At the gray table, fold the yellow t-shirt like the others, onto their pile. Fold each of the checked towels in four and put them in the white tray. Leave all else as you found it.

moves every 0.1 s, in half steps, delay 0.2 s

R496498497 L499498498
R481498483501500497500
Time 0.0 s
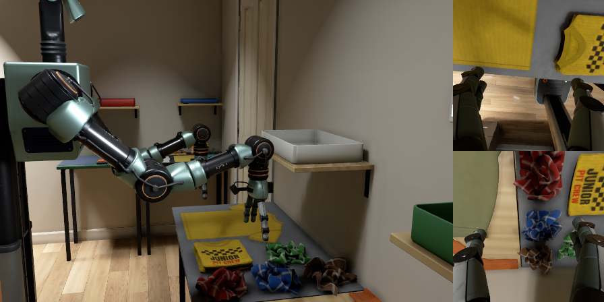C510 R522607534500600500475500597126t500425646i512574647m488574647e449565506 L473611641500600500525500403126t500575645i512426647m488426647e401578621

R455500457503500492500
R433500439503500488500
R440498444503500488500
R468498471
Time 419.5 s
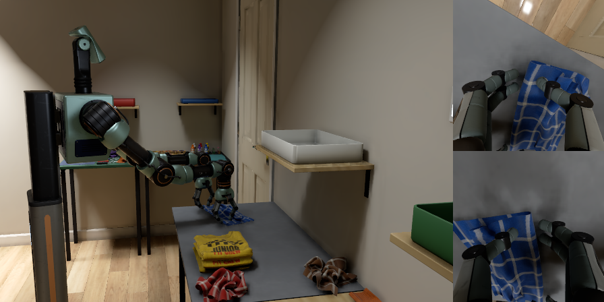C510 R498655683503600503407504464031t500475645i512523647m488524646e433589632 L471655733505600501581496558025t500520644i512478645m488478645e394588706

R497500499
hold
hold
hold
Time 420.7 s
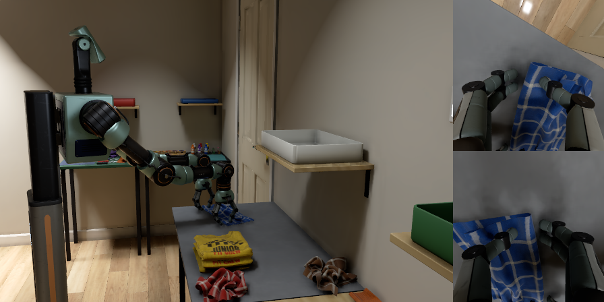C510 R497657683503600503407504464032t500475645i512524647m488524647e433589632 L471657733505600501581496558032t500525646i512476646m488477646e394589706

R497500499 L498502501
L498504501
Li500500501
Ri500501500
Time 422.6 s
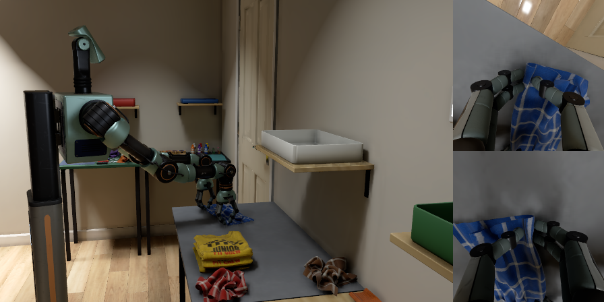C510 R500657684503600503407504464012t500485645i512515646m488512647e436586633 L473657734505600501581496558009t500513646i512486647m488488647e396586708

Rt500504501i500496501m500495500 L498504501t500495500i500505500m500506500
R499502498t500504501i500496501m500495500 Lt500495500i500506500m500506500
Rt500505500i500495500m500494500 L496504500t500499499i500506499m500507499
Rt500506499i500494499m500493499 Li500507499m500507499
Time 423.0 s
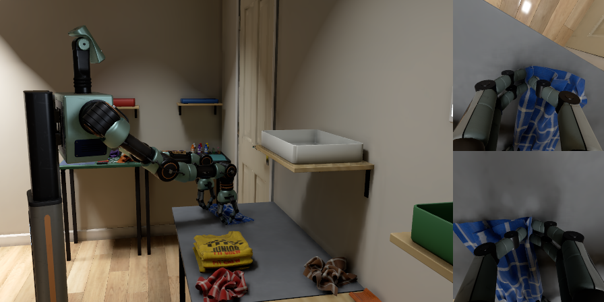C510 R500657684504600503407505464004t500489646i512512647m488508647e437585633 L474657734505600501581495558001t500508646i512489647m488492648e397584709

R496502497t500501499i500494499m500493499 Lt500499499i500508499
Ri500494500 L496504502
Ri500495500 Lt500498499i500508498
Ri500494500 Lt500492497i500507497m500508497
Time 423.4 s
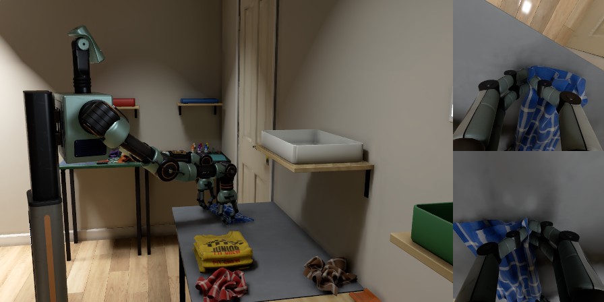C510 R500657684504600504407505464000t500490646i512507647m488505648e437584633 L474657734505600501581496558000t500511646i512492648m488496648e397584709

Rt500507497i500496498m500493497 Lt500482492i500514493m500515493
Rt500517492i500489494m500486493 Lt500474486i500520489m500521488
Rt500525487i500483490m500479489 Lt500473484i500521488m500522487
Rt500526485i500481489m500478487
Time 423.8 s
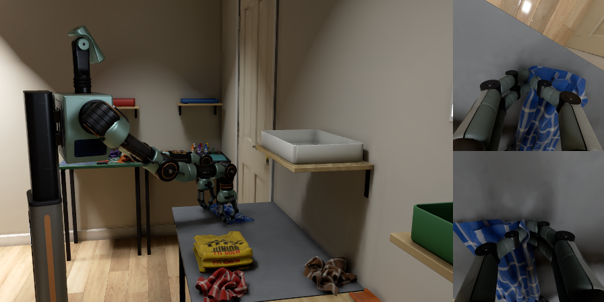C510 R500657684503600503407504464000t500489646i512504647m488503648e437585633 L474657734505600501581495558000t500510646i512494647m488497648e397584709

Li500519490
Rm500479488
hold
R498498496 L494502501
R498482501 L494486501
R501464506499502503500 L493466499499498503500
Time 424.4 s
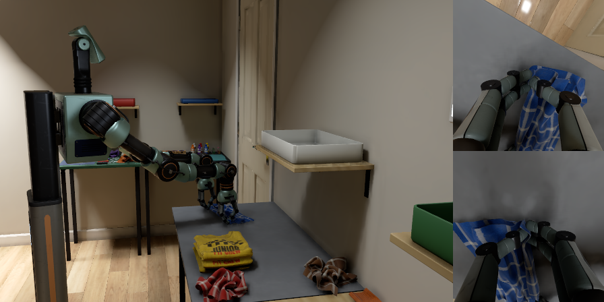C510 R500657684503600503407504464000t500491645i512504647m488502647e437585633 L474657734505600501581495558000t500509646i512497646m488497648e397584709

R504450509 L498450501
R505446506501502502500 L504446503
R507448506502502499500 L509448505499500498500
R510448506 L513450505
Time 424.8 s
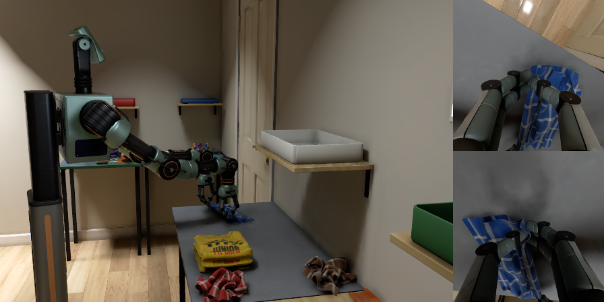C510 R501650686502600503407503464000t500491645i512504647m488502647e438583634 L474650734504600500581496559000t500509646i512498645m488498647e396585708

R510450506502500499500 L514450507499500498500
R512452507 L513452505499500498500
R514452507502500499500 L514450507
R515450508504500498500 L514452507501500497500
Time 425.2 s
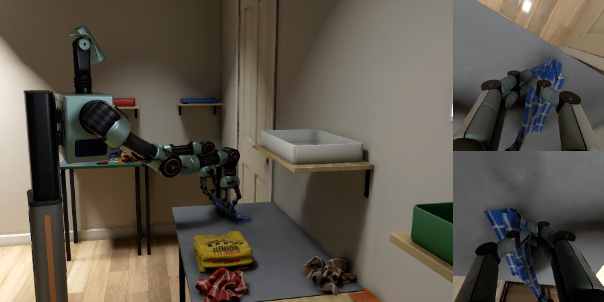C510 R504640687503600504406504465000t500491645i512504647m488502647e439581635 L478640736505600500581496559000t500509646i512498645m488498647e398582709

R513450509 L517450508
R515452508503500496500 L517452508501500497500
R518452509502500495500 L518452509503500496500
R518456509 L517456512502500495500
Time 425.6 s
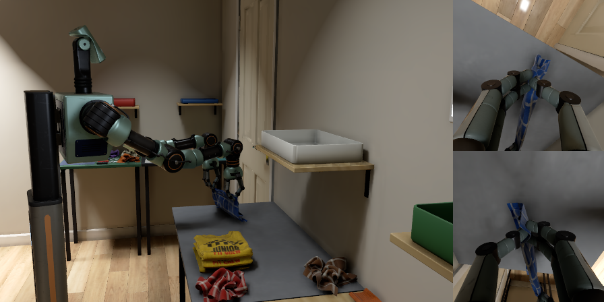C510 R507630690504600506406505465000t500491645i512504647m488502647e442577636 L481631737507600500581494559000t500509646i512498645m488498647e401578710

R521454512502500495500 L519454513502500495500
R523456511504500494500 L522456514504500494500
R524458513506500493500 L524458513505500491500
R524460513507500492500 L524462513504500489500
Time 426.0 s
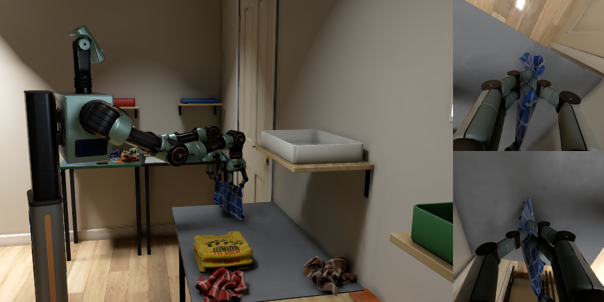C510 R512621692507599507407509465000t500491645i512504647m488502647e445571638 L486621740510599502580491559000t500509646i512498645m488498647e404572712

R527462514508500489500 L527462516503500488500
R527466514508500489500 L526466517505500487500
R518476509507500492500 L516476510
hold
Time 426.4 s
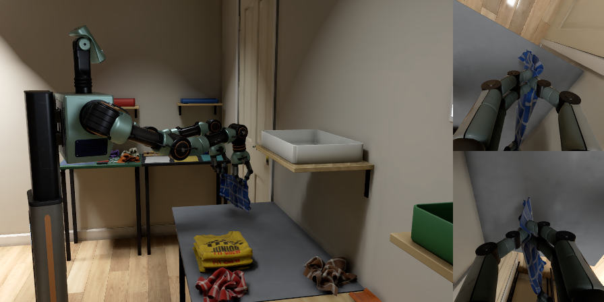C510 R518614695513598512408517466000t500491645i512504647m488502647e448565639 L492614743518598504579483559000t500509646i512498645m488498647e407566714

hold
hold
hold
hold
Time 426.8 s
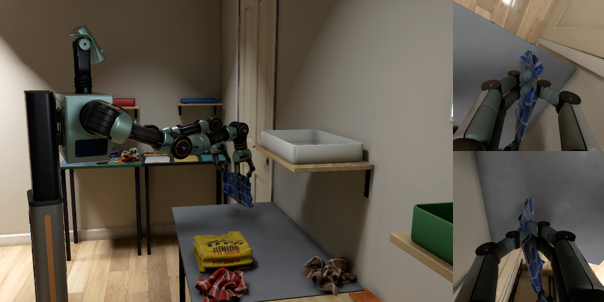C510 R520612697516598515408520466000t500491645i512504647m488502647e448564639 L494612744520598505579481558000t500509646i512498645m488498647e407564715

hold
R496498495 L495500498
hold
L495498498
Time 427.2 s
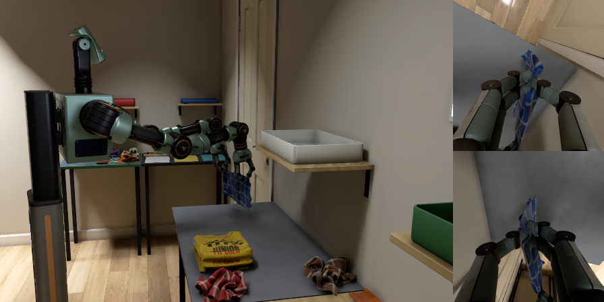C510 R520612697516598515408520466000t500491645i512504647m488502647e448564639 L494612744520598505579481558000t500509646i512498645m488498647e407564715

hold
hold
hold
hold
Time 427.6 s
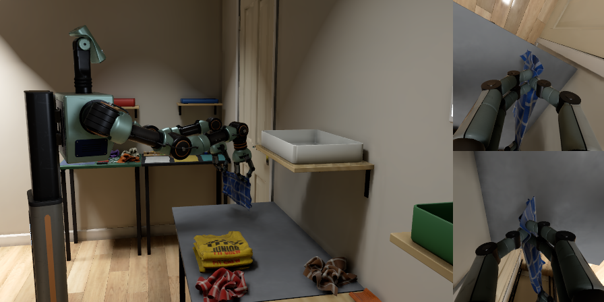C510 R520612696516598515408520466000t500491645i512504647m488502647e448564639 L494612744520598505579481558000t500509646i512498645m488498647e407565715

hold
hold
hold
hold
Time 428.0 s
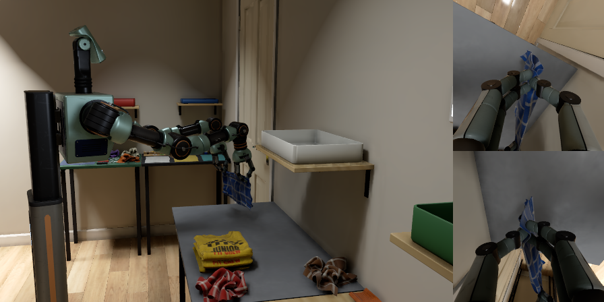C510 R520612696516598515408520466000t500491645i512504647m488502647e448564639 L494612744520598505579481558000t500509646i512498645m488498647e407565715

hold
hold
hold
hold
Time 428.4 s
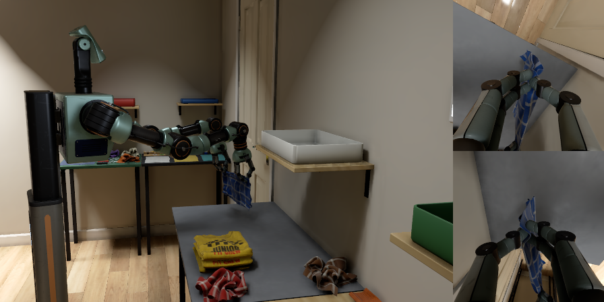C510 R520612696516598515408520466000t500491645i512504647m488502647e448564639 L494612744520598505579481558000t500509646i512498645m488498647e407565715

hold
R494498496 L494498496
R477498489498500505500 L476498487495498503500
R461500479494500512500 L458500478490496507500
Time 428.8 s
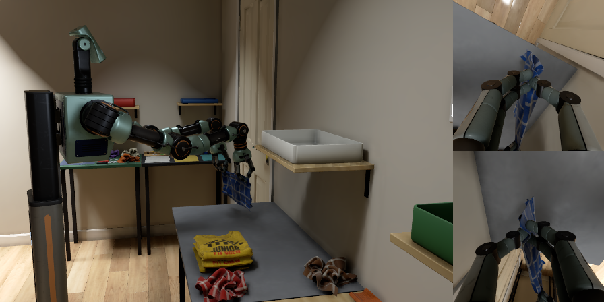C510 R520612696516598515408520466000t500491645i512504647m488502647e448564639 L494612744520598505579481558000t500509646i512498645m488498647e407565715

R452500474496500515500 L448500474489496510500
R452502474498500514500 L449500471490498507500
R454504473500500513500 L448502469489498505500
R454504473502498513500 L451504470489498505500
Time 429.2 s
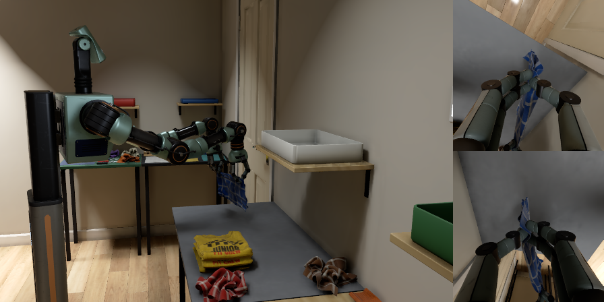C510 R513612692508599512407512466000t500491645i512504647m488502647e446569638 L486613740515599500578488561000t500509646i512498645m488498647e404571713

R453506471503498512500 L451506470488498503500
R456506472507500510500 L451504470489500501500
R458506471509500509500 L450506469490500498500
R456506468511500508500 L450506469490500494500
